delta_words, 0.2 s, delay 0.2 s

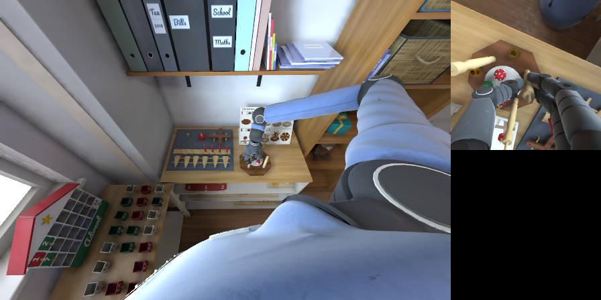R 170 859 554, 1 100 -1, -95 0 -32, 2, tips 0 -13 176, 15 10 177, -15 12 178. Base. Head -23 53. Camera 979, 0 80 60, 100 0 0

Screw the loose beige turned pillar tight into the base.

R left 2 near 3 cw 46 close 2t500520490i500486494m500483493 B500500500 E501500
